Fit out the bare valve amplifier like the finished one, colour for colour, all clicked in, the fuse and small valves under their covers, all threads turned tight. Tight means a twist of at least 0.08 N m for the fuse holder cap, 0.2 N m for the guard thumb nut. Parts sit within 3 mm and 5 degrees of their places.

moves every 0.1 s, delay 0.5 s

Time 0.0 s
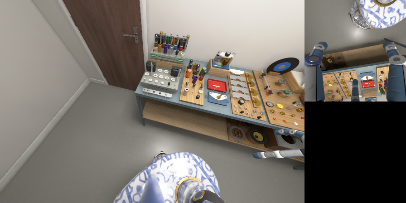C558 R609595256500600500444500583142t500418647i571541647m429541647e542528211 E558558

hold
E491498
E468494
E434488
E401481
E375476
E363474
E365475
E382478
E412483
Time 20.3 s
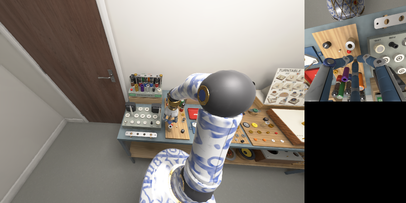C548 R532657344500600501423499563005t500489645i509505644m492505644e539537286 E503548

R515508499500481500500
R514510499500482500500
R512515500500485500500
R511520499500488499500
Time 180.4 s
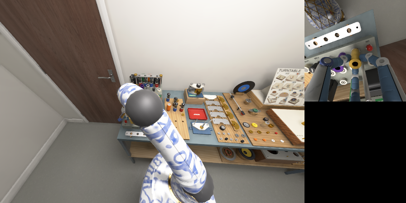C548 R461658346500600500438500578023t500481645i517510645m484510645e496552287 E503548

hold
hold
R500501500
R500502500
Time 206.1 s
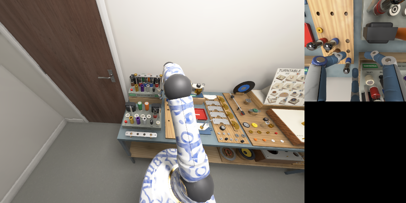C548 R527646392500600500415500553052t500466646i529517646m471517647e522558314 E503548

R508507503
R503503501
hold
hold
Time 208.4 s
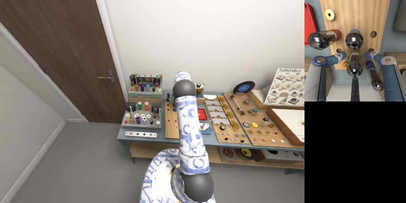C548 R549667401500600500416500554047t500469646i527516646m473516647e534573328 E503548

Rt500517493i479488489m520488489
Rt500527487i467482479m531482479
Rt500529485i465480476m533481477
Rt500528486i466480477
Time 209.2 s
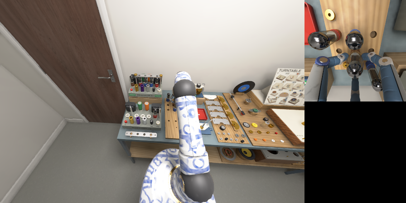C548 R549668401500600500416500554036t500473645i522514645m478512645e534573328 E503548

R499477499
R489470496501503500500
R477468492500506500500i468479477
R466468488500508500500e478480482
R461469485500510500500
R458469484500511500500
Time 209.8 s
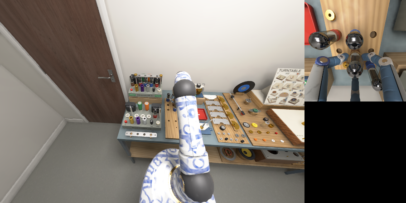C548 R549665401500600500416500554036t500474645i522514645m478513645e534571326 E503548

R458469485500510500500
R458469485499510500500
R458470484499510500500
R457471484500511501500
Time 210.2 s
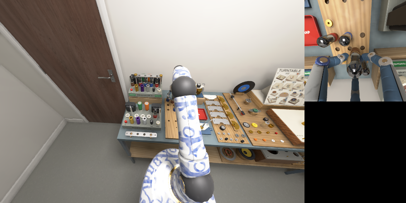C548 R539652397500600500421500561035t500474645i522514645m478513645e526562319 E503548

R456473484500511501500
R455476484499510500500
R454478483499510500500
R453481483500512501500i468478477m532481478
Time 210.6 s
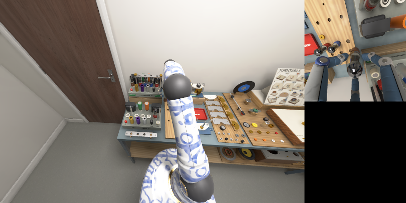C548 R523640391500600500430500571035t500474645i522513645m478513645e520556312 E503548

R452483482500513501500e481498486
R451486482500512500500
R450488482500512500500
R451491482500513501500
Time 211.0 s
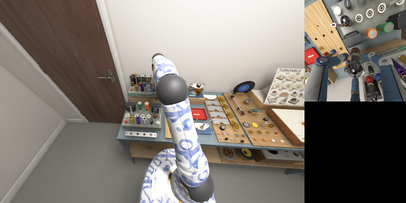C548 R505629383500600500442500581035t500474645i522513645m478513645e514552304 E503548

R450492481500513501500
R450493482500512500500
R451495482500512500500
R457505484500511501500
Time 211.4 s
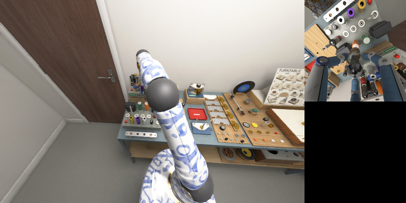C548 R485622375500600500457500590035t500473645i522513645m478512645e507551297 E503548

R465517487500508501500
R480530493500504501500
R493539498e490508498
R500544500e491508500
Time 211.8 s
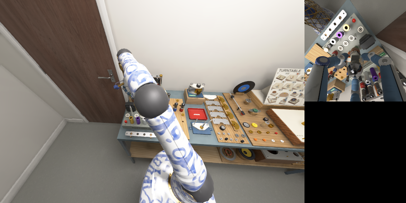C548 R461618366501600500477500597035t500473645i522513645m479512645e497554293 E503548

R501543500500500500500e492508502
R501536500
R501526500
R501514500
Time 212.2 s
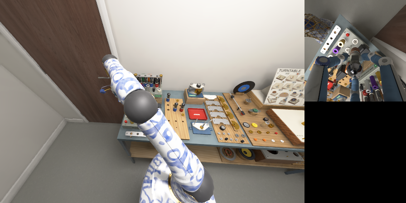C548 R449627361500600500487500599035t500473645i522513645m479512645e491558292 E503548

R500505500
hold
Rt500528486i469477477m531481479
hold
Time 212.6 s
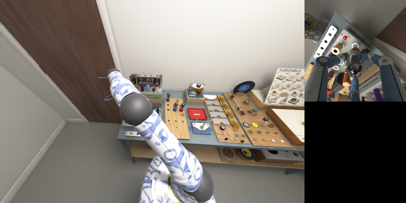C548 R449642361500600500487500599035t500473645i522513645m479512645e489561293 E503548

R501500500
hold
hold
R499506498
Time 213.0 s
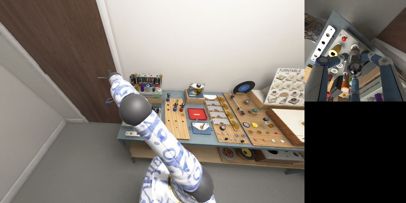C548 R449646361500600500487500599035t500473645i522513645m479512645e488562293 E503548

R499512497
R500511498
R501507500
R502505501
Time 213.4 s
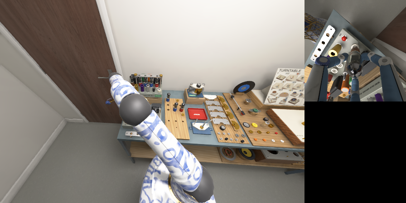C548 R449646361500600500487500599035t500473645i522513645m479512645e488562293 E503548

R502504501
R502504501
R501505500
hold
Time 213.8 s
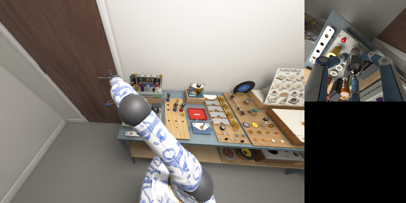C548 R449650361500600500487500599035t500473645i522513645m479512645e488562293 E503548

hold
hold
hold
hold
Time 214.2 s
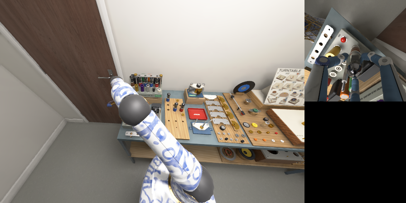C548 R449653361500600500487500599035t500473645i523513645m479512645e487563294 E503548

R500505500
R500511500
R501514501
R501514500
R500514500i466481478m532481478
R500513499
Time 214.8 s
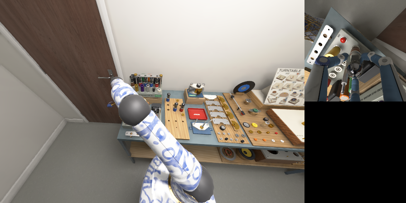C548 R449654361500600500487500599035t500473645i523513645m479512645e487563294 E503548

hold
hold
R500508499
R500504499
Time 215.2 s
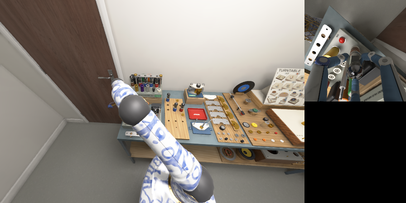C548 R449655362499600501487499599035t500474645i522513645m478513645e486564295 E503548

R500500499
R500497499
R500497499
R500497499
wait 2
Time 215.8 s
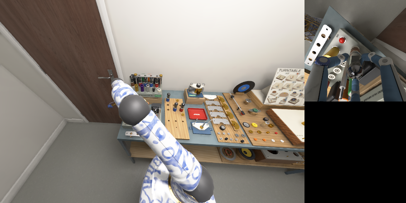C548 R449655362500600501487499599035t500474645i522514645m478514645e487564295 E503548

Rt500514495i481489491m518489491
Rt500500499i499500500m501500500
Rt500499500i501500500m499500500
Rt500499500i501500500m499500500
Rt500498500i501500499m499500499
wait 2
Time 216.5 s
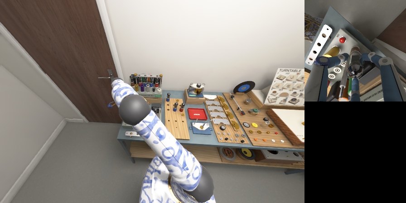C548 R450654361500600500487500599037t500474645i523514646m478514646e487564295 E503548

Rt500501500
hold
hold
R500490500
R500479500
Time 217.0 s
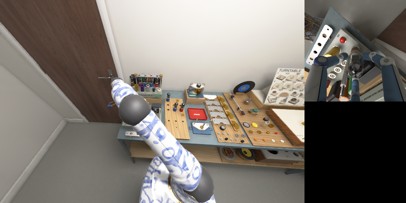C548 R449654361500600500487500599042t500472645i525515645m475515646e487564295 E503548

R501474499
R501474500t500498501i502501501m498501501
R500474500t500497501i503501501
R500474500t500500501i500499501m500499501
R503474496499497500500i498498499m503497499e504492494
R506477492499493500500t500512496i485491494m515491494
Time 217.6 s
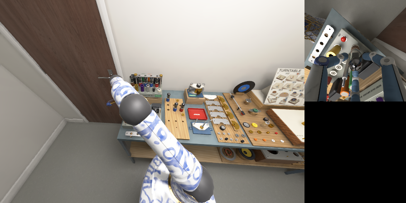C548 R449648361500600500487500599041t500472645i525515645m475515646e488562294 E503548

R509485488500488500500t500501500i498499500m502499500
R512495485500484500500t500508497i490494496m510494496
R513500483500483500500t500495502i506503503m494504503
R512501484500483499500m495503502
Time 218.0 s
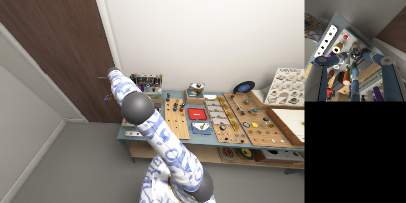C548 R450637361500600500486500599044t500471646i526516646m474515646e490559293 E503548

R511502485500483499500
R510506487499483500500t500498501
R510512487499486500500
R509520488500490500500
